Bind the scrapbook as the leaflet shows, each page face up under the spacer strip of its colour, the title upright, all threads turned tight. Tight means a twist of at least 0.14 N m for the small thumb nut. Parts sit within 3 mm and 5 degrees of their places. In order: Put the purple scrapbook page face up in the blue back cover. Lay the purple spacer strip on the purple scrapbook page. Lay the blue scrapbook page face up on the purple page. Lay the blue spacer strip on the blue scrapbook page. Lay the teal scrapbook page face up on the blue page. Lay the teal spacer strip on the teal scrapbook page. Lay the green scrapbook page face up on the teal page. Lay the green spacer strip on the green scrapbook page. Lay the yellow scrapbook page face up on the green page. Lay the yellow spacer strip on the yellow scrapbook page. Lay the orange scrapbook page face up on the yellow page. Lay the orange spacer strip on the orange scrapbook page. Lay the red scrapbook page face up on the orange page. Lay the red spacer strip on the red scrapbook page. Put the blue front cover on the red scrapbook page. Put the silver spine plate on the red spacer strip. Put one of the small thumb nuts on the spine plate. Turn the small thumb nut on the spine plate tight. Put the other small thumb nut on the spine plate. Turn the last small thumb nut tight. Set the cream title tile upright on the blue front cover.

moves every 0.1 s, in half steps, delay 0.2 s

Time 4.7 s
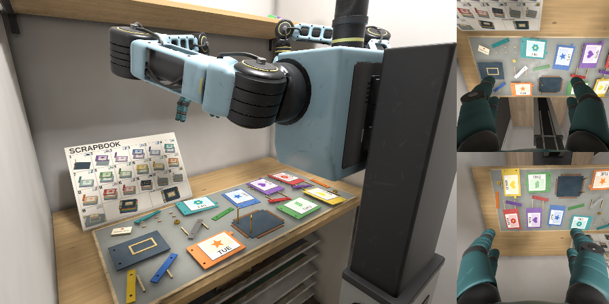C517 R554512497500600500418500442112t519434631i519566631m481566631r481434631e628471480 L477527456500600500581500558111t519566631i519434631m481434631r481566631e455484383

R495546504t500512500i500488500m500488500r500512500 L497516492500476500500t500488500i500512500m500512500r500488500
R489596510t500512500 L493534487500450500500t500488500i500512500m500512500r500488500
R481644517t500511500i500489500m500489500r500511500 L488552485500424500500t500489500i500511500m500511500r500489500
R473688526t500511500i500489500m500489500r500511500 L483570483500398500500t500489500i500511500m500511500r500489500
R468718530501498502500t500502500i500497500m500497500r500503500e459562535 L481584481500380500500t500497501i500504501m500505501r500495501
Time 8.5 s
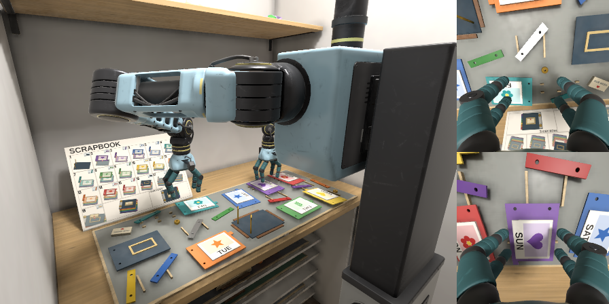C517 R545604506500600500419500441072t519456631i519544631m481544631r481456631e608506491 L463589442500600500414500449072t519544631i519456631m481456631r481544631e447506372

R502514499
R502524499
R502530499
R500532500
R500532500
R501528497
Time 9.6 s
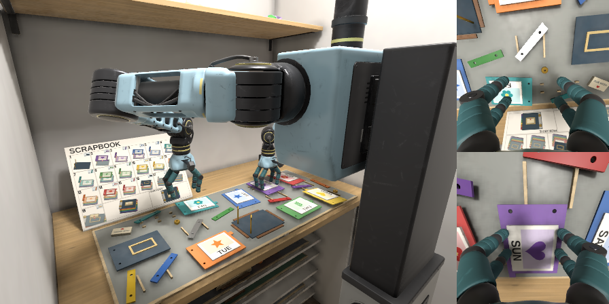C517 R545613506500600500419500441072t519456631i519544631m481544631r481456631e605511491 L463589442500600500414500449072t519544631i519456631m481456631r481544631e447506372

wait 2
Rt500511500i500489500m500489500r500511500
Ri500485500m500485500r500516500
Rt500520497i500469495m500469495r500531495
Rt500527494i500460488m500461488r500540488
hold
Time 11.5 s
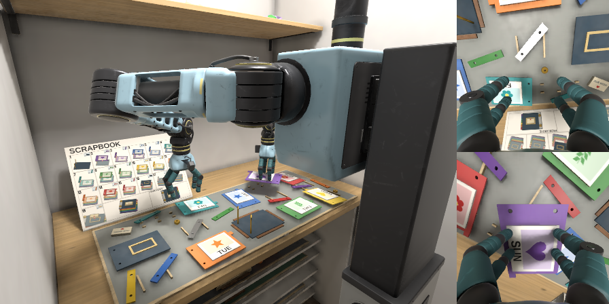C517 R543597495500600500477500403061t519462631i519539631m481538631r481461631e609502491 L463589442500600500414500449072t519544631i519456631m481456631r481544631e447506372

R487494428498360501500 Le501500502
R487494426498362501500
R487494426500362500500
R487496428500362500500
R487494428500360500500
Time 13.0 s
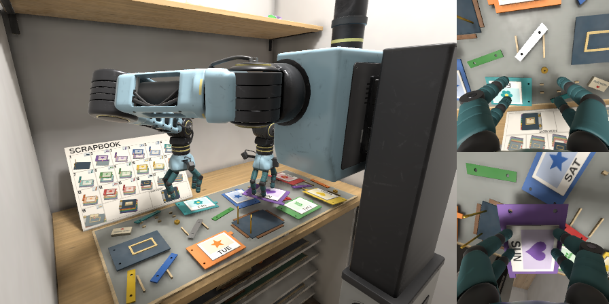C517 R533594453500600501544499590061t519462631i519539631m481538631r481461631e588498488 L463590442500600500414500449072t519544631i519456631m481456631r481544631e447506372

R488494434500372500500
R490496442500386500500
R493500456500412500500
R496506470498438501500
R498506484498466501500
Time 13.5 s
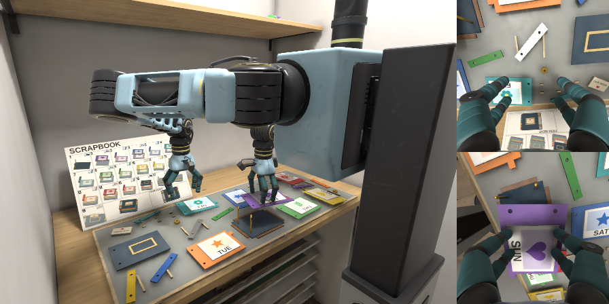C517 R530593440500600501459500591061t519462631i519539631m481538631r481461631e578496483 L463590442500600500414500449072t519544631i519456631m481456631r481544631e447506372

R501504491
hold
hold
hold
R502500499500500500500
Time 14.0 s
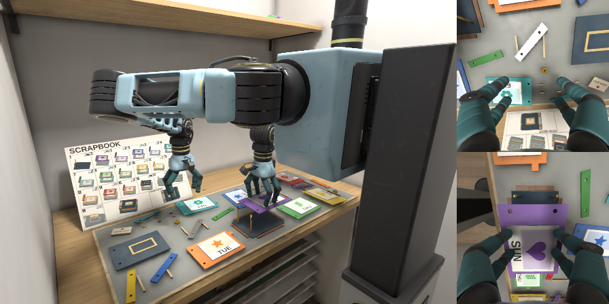C517 R530594437500600500441500580061t519462631i519539631m481538631r481461631e575497482 L463590442500600500414500449072t519544631i519456631m481456631r481544631e447506372

hold
hold
R504498499
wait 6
R503500501
hold
hold
hold
hold
R499500496
R494500496
R489500493
R487500494
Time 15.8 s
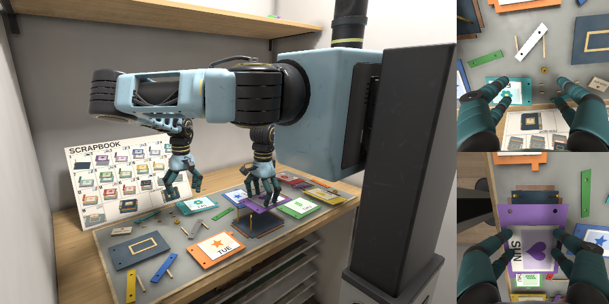C517 R530594437500600500441500580061t519462631i519539631m481538631r481461631e575497482 L463590442500600500414500449072t519544631i519456631m481456631r481544631e447506372

R487500494
R487500494
R489500493
R489500493
R490502495501502502500
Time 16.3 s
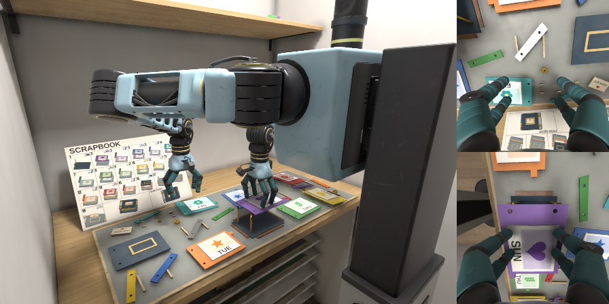C517 R527595436500600500441500580061t519462631i519539631m481538631r481461631e573498481 L463590442500600500414500449072t519544631i519456631m481456631r481544631e447506372

R494506496
R497510497
R499512498500500500500
R502514499
R503514501
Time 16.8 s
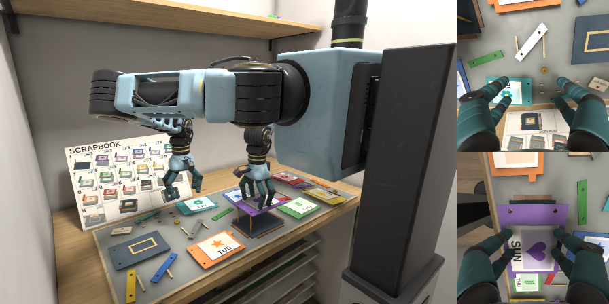C517 R525596435500600500441500581061t519462631i519539631m481538631r481461631e571499480 L463590442500600500414500449072t519544631i519456631m481456631r481544631e447506372

R504514501
R502514499
R502514499
R502514499
R504514499
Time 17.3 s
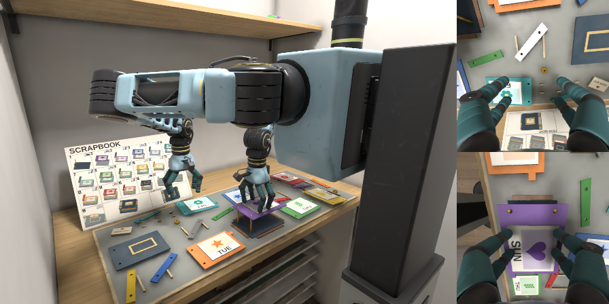C517 R525599435500600500441500581061t519462631i519539631m481538631r481461631e571501479 L463590442500600500414500449072t519544631i519456631m481456631r481544631e447506372

R504514499
R504514499
R502514499
R502514499
R502514499
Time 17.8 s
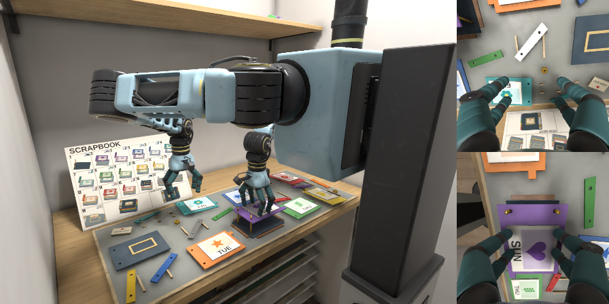C517 R525602435500600500441500581061t519462631i519539631m481538631r481461631e570503479 L463590442500600500414500449072t519544631i519456631m481456631r481544631e447506372

R502514499
R502514499
R502514499
R504516501
R504516501
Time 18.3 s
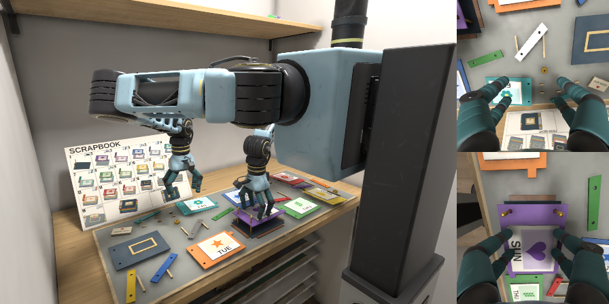C517 R525605435500600500441500581061t519462631i519539631m481538631r481461631e569505478 L463590442500600500414500449072t519544631i519456631m481456631r481544631e447506372

R504516499
R502514499
R502514499
R502514499
R502514499e491504493
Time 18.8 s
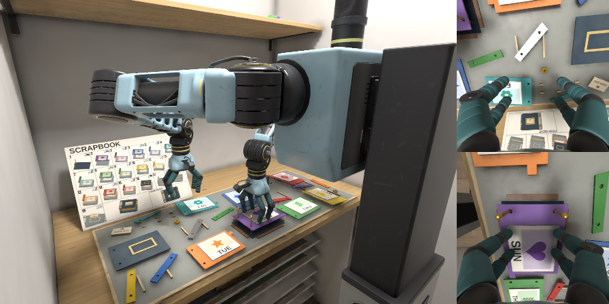C517 R525608435500600500441500581061t519462631i519539631m481538631r481461631e569507478 L463590442500600500414500449072t519544631i519456631m481456631r481544631e447506372

R502514499e491504493
R502514499e497506497
R504514499
R504514499
R502512499
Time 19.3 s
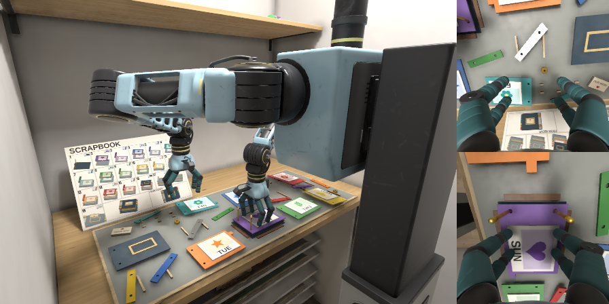C517 R525611435500600500441500581061t519462631i519539631m481538631r481461631e568509477 L463590442500600500414500449072t519544631i519456631m481456631r481544631e447506372

R502510499
R502506499
hold
hold
Rt500524495i500463490m500463490r500537490
R502500499t500513498i500478496m500478496r500522496
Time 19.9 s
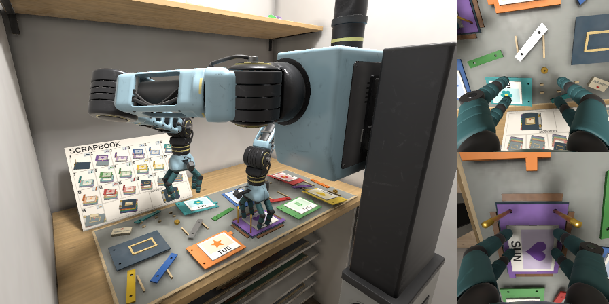C517 R525614435500600500441500581061t519461631i519539631m481538631r481461631e567510476 L463590442500600500414500449072t519544631i519456631m481456631r481544631e447505372

Rt500499500i500498500m500498500r500502500
R502498499t500494500i500506500m500507500r500494500
R504492499t500493500i500508500m500508500r500493500
R504484501t500493500i500509500m500509500r500492500
R506474504t500497500i500504500m500504500r500496500
R510468509t500500501i500501500m500501500r500499500
R526470527500502500500t500501500i500499500m500499500
R545478550500506500500
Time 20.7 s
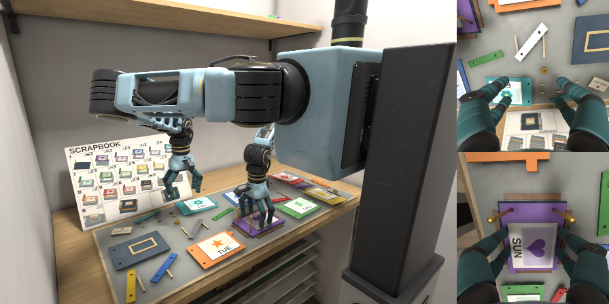C517 R525611435500600500441500581076t519454631i519546631m481546631r481454631e568509477 L463590442500600500414500449072t519544631i519456631m481456631r481544631e447506372

R570486579500508500500
R591490602500510500500e628498563 Le501502502
R606492620500512500500e671522565
R613494628500514500500e701540553 Le501496504
R619496634500514500500e698532528
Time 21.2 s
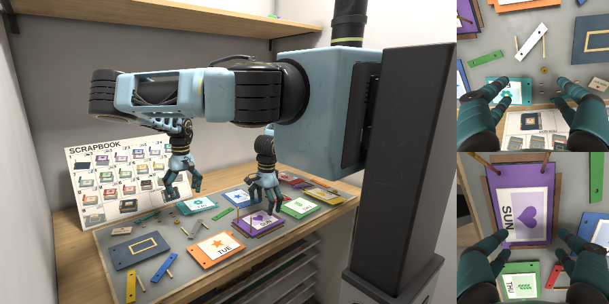C517 R536607449499600500445500583074t519455631i519545631m481545631r481454631e580504485 L463590442500600500414500449072t519544631i519456631m481456631r481544631e447506372

R620496636501514497500e689520506
R620496636501514497500e675516485
R619496634501514497500e660508472
R620496636502514499500
R619496634502514499500
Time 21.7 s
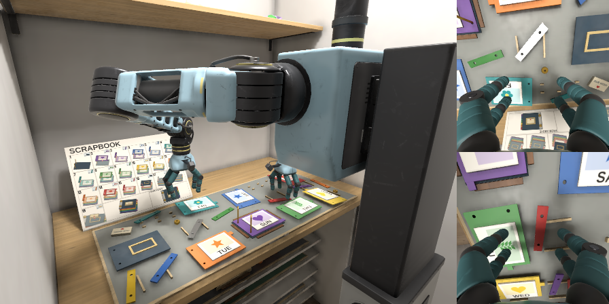C517 R559606476499600499453500588074t519455631i519545631m481545631r481454631e619509491 L463590442500600500414500449072t519544631i519456631m481456631r481544631e447505373

R609494625502512499500
R595494609502510499500
R573496582501508497500
R551496556501506497500
R530498532
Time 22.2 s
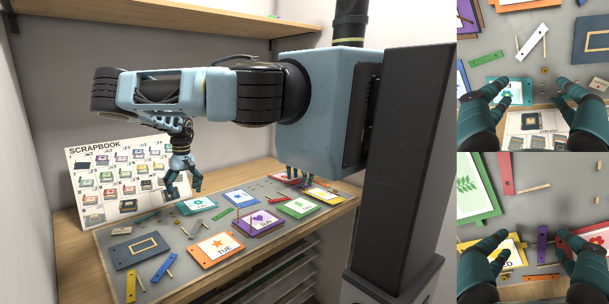C517 R581605500498600500460500592074t519455631i519545631m481545631r481454631e642509483 L464590442500600500414500449072t519544631i519456631m481456631r481544631e447505373

R514500516
hold
hold
hold
hold
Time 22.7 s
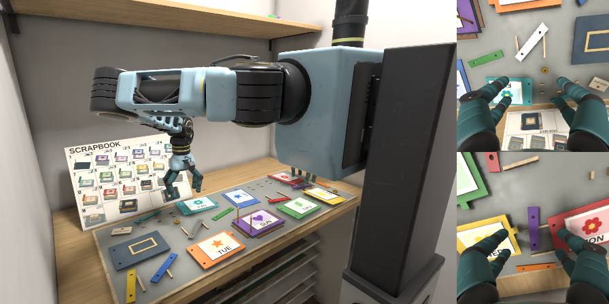C517 R586605506500600500462500593074t519455631i519545631m481545631r481454631e645508481 L463590442500600500414500449072t519544631i519456631m481456631r481544631e447505373

hold
hold
R498498494
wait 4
R499502498t500512500i500488500m500488500r500512500
R499506498501500502500
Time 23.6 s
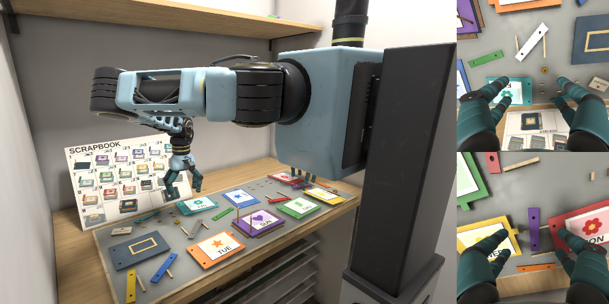C517 R585605506500600500462500593074t519455631i519545631m481545631r481454631e645509481 L463590442500600500414500449072t519544631i519456631m481456631r481544631e447505373

R499508498t500512500i500488500m500489500r500512500
R501510497499500504500t500512500i500488500m500488500r500512500
R501512497t500512500i500488500m500488500r500512500
R500512500499498504500t500512500i500488500m500488500r500512500
R500512500499498504500t500510500i500487500m500487500r500513500
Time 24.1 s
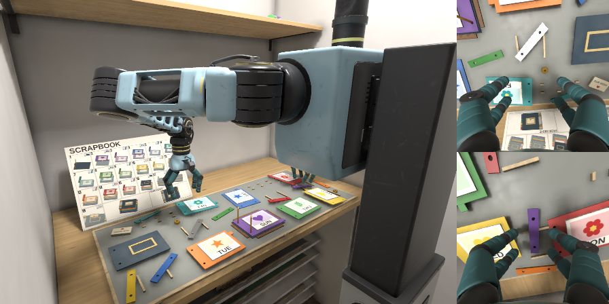C517 R585607506498600500462499593041t519472631i519530631m481530631r481470631e645509481 L463590442500600500414500449072t519544631i519456631m481456631r481544631e447505373

R500514500499498504500t500505500i500494500m500494500r500506500
R499514498500498506500t500504500i500494500m500494500r500506500
R499514498498498507500t500505498i500492497m500492497r500508497
R499514498t500501500i500498499m500498499r500502499
R499512498498498505500
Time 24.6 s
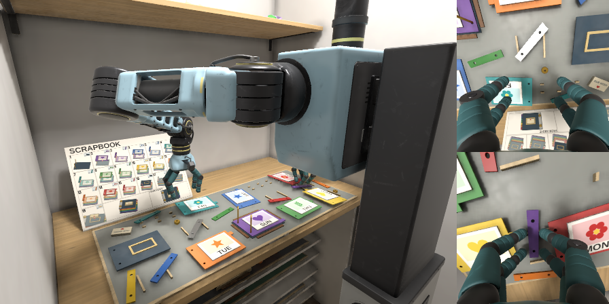C517 R585610506495600499461499592016t519484631i519517631m481517631r481483631e645510482 L463590442500600500414500449072t519544631i519456631m481456631r481544631e447505373

R499512498499498504500i500502501m500501501r500498501
R499512498500498506500
R501510497500498506500r500500501
R501508497
R502508499499498504500
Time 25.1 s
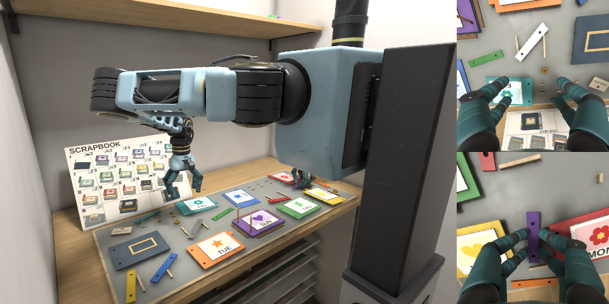C517 R585613506491600498460498592014t519485631i519515631m481515631r481484631e645511482 L463590442500600500414500449072t519544631i519456631m481456631r481544631e447505373

hold
R499506498
R499504498
hold
hold
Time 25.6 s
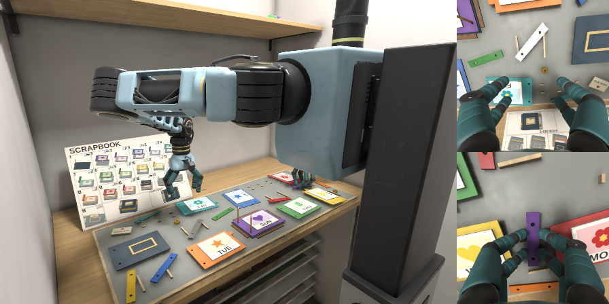C517 R585614506489599498459498591014t519485631i519515631m481515631r481485631e645511481 L463590442500600500414500449072t519544631i519456631m481456631r481544631e447505373

hold
Rt500506498i500491497m500491497r500509497
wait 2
Rr500507497
Rt500503499i500495498m500494498r500506498
Rt500503499i500493497m500493497r500507497
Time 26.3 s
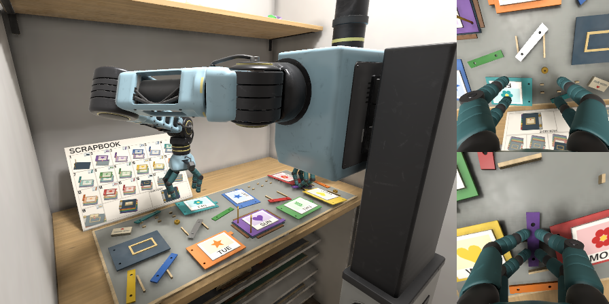C517 R585614506489599498459497591005t519489630i519510629m481510630r481490629e645511481 L463590442500600500414500449072t519544631i519456631m481456631r481544631e447505373

Rt500504499i500492497m500491497r500508497
Ri500491496m500490496r500509496
Rt500505498i500490495m500489495r500511495
R499496498i500488495m500488494r500512495
R499482498t500506497i500487494m500486493r500513494
R494462489500504500500t500507497i500486494m500485493r500514494
R483440476500512500500t500508496i500485493m500484492r500516492
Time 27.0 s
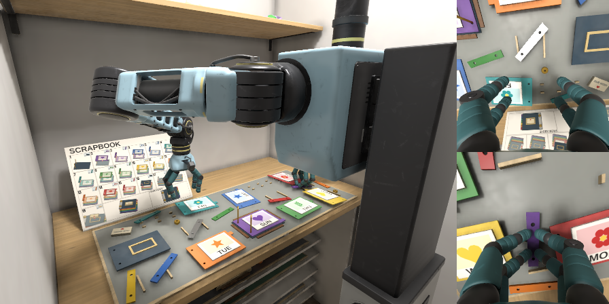C517 R585614506489599498459498591003t519490629i519510629m481510630r481491629e645511481 L463590442500600500414500449072t519544631i519456631m481456631r481544631e447505373

R464436451500522500500t500509496i500484492m500483492r500517492e508480497
R442446425499536498500t500510496i500483492m500482491r500518491
R421462401501548496500t500511495i500482490m500481490r500519490
R405474381500558494500i500481490m500480489r500520489
R394480368500564494500t500512494i500480489m500479488r500522488
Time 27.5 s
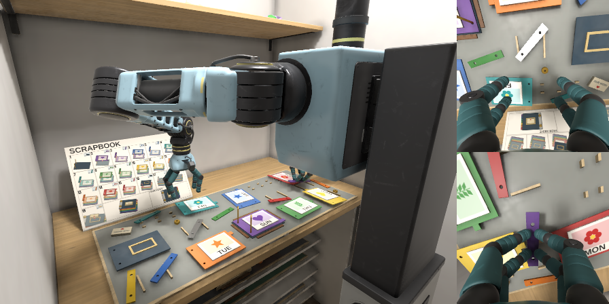C517 R578604499489599499472498596003t519490629i519510629m481510630r481490630e647509480 L464589442500600500414500449072t519544631i519456631m481456631r481544631e447505373

R392482360498568494500t500513493i500478488m500478487r500523487
R390482356499570496500t500514493i500477487m500477486r500524486e366524541
R390480356499572496500i500476486m500476485r500525485e352526533
R388480357497572497500t500515492i500475485m500474484e339532518
R388482357497570497500t500516492r500527484
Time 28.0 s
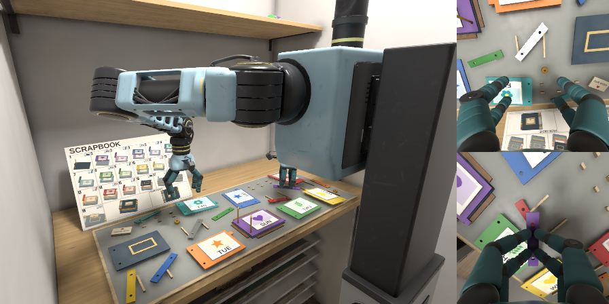C517 R557600473495600503516498599003t519490629i519510629m481510630r481491630e629511488 L463590442500600500414500449072t519544631i519456631m481456631r481544631e447505373

R388482357497570497500t500517491i500473483m500473483r500528483
R390482356495570498500m500472482r500529482
R395482363496568499500t500518490i500471482m500471481r500530481
R405482374496562499500
R422488398496550499500
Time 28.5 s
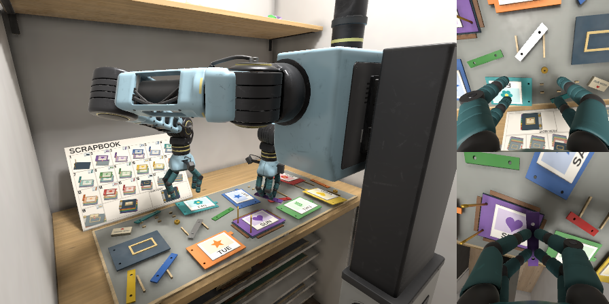C517 R534597445499600503560498580003t519490629i519510629m481510630r481491630e596519489 L463590442500600500414500449072t519544631i519456631m481456631r481544631e447505373

R444498424496536501500
R466504452498524501500
hold
hold
hold
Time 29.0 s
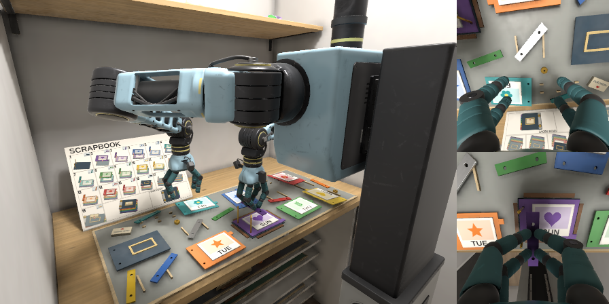C517 R521596428501600501581499559003t519490629i519510630m481510630r481491630e576525479 L463590442500600500414500449072t519544631i519456631m481456631r481544631e447505373

R502500499499500503500
hold
hold
hold
hold
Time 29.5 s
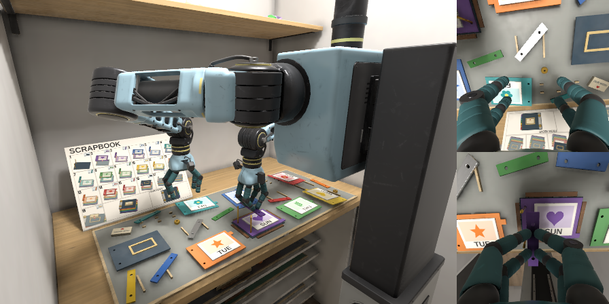C517 R520596427500600500582500558003t519490629i519510630m481510630r481491630e575526478 L463590442500600500414500449072t519544631i519456631m481456631r481544631e447505373

hold
R504500501
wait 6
R501498502
R496498501
R492498503
R488498502
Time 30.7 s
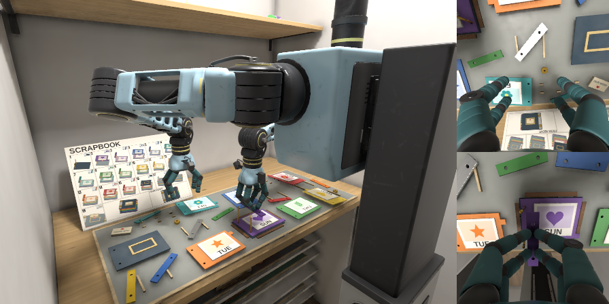C517 R520596427500600500582500558003t519490629i519510630m481510630r481491630e575526478 L463590442500600500414500449072t519544631i519456631m481456631r481544631e447505373

R487498500
R487498500
R488498502
R486498503
R486498503500498500500
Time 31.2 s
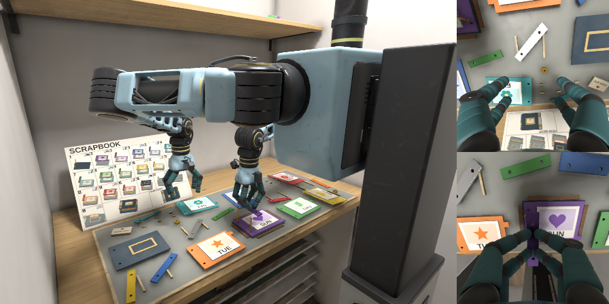C517 R518596428500600500582500558003t519490629i519510630m481510630r481491630e574526477 L463590442500600500414500449072t519544631i519456631m481456631r481544631e447505373

R485498501
R487498500
R492504501
R498508501
R502512499
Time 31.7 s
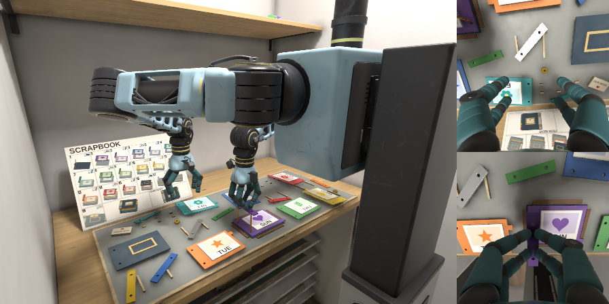C517 R514596428500600500581500558003t519490629i519510630m481510630r481491630e572526476 L463590442500600500414500449072t519544631i519456631m481456631r481544631e447505373

R502514499
R502514499
R502516499
R504514499
R504514499
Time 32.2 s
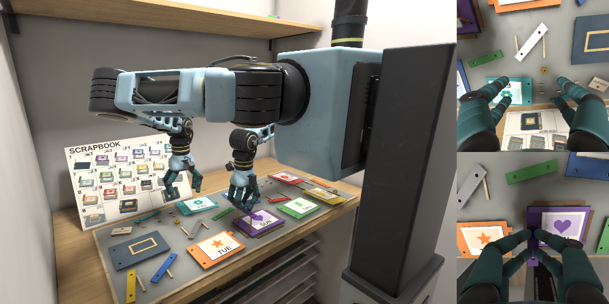C517 R514598428500600500581500558003t519490629i519510630m481510630r481491630e572527475 L463590442500600500414500449072t519544631i519456631m481456631r481544631e447505373

R504514501
R503514501
R503514501
R502514499
R502514499
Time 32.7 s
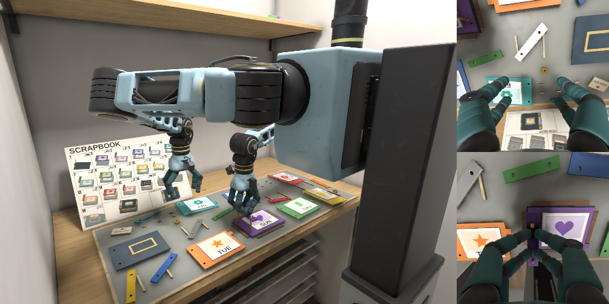C517 R514601428500600500581500559003t519490629i519510630m481510630r481491630e572528475 L463590442500600500414500449072t519544631i519456631m481456631r481544631e447505373

R502516499
R504516499
R504514499
R502514499
R502514499
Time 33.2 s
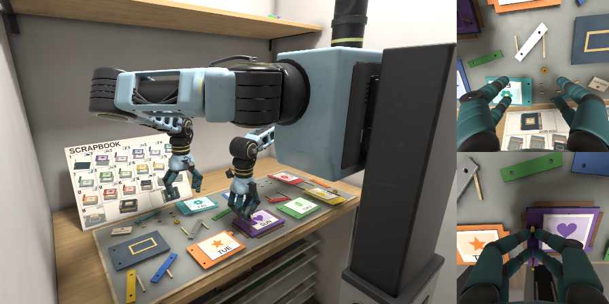C517 R514605428500600500581500559003t519490629i519510630m481510630r481491630e572530474 L463590442500600500414500449072t519544631i519456631m481456631r481544631e447505373

R502514499
R502514499
R503514501
R503514501
R504514501
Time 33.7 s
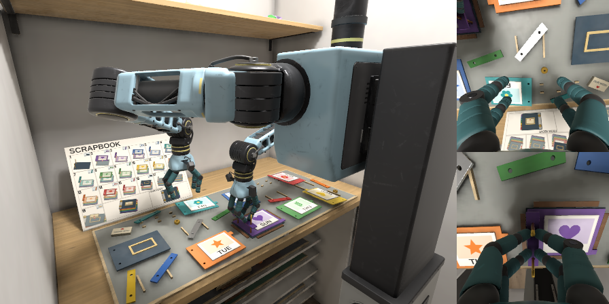C517 R514608428500600500581500559003t519490629i519510630m481510630r481491630e572531473 L463590442500600500414500449072t519544631i519456631m481456631r481544631e447505373

R504514499
R504514499
R502514499
R502514499
R502514499
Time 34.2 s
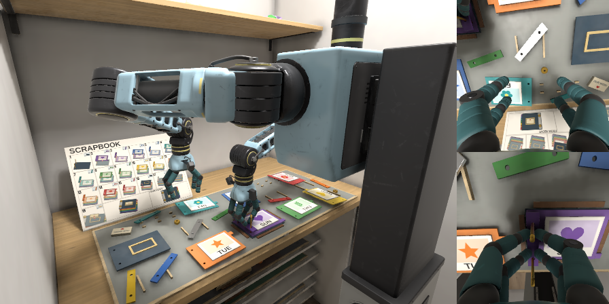C517 R514611428500600500581500559003t519490629i519510630m481510630r481491630e572532473 L463590442500600500414500449072t519544631i519456631m481456631r481544631e447505373

R502514499
R502510499
R502506499
hold
hold
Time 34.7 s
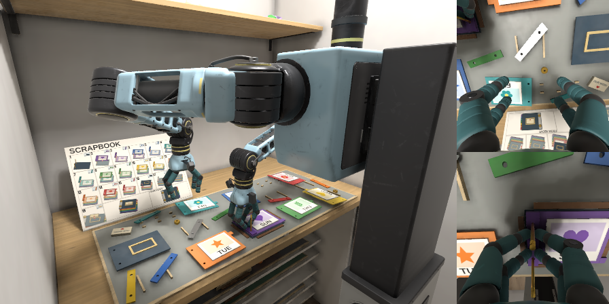C517 R514613428500600500581500559003t519490629i519510630m481510630r481491630e572534472 L463590442500600500414500449072t519544631i519456631m481456631r481544631e447505373

hold
hold
R504500499
R504502499
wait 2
R503500501r500529481
Rt500511494i500480488m500480488r500520488
Rt500498500i500498498m500497498r500502498
R502498499t500490502i500509501m500509501r500490501
R502492499t500489502i500512502m500512502r500489501
R502482499r500489502
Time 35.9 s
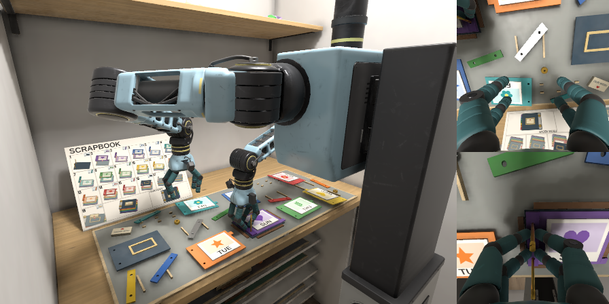C517 R514614428500600500581500559003t519490629i519509629m481509629r481490630e572534472 L463590442500600500414500449072t519544631i519456631m481456631r481544631e447505373

R502470499t500497501i500505501m500505501r500495501
R504456499
R502428499
R504404501
R514394510500492500500
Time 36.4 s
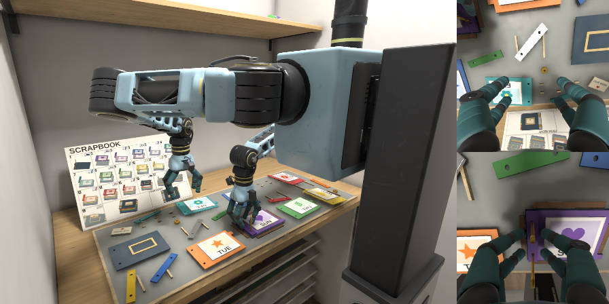C517 R514610428500600500581500558024t519479631i519520631m481520631r481480631e572532473 L463590442500600500414500449072t519544631i519456631m481456631r481544631e447505373

R531400521500478500500 L504498501
R560426545499456498500 L513500506
R587456567501434497500 L527504516
R614480589501414497500 L550510533
R634494605499400498500 L573516551
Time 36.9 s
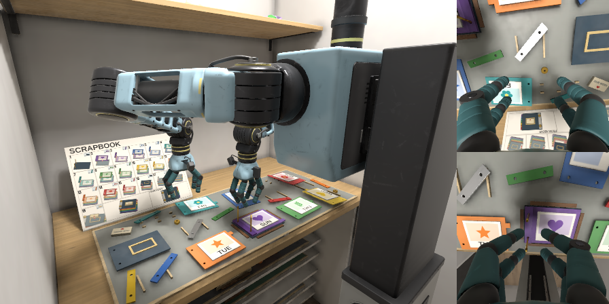C517 R518592431499600500575500566024t519480632i519520631m481520631r481480631e576523480 L463590442500600500414500449072t519544631i519456631m481456631r481544631e447505373

R645500612499390498500 L598524569
R650500615499386498500e684450529 L620530583
R652500614499386498500e691446507 L634532591
R650500613499386498500 L639532595
R638502604499394498500 L639534595503500501500
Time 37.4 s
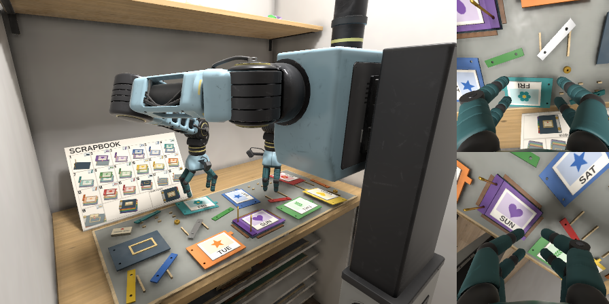C517 R543589452499600500518500598024t519480632i519520631m481520631r481480631e605514491 L478594452500600499414500449072t519544631i519456631m481456631r481544631e453508387

R624502592501404497500 L637534594
R597502570501426497500 L625530585
R568500548501448497500 L609526574
R539502527501470497500 L582520554
R517502513 L557512535
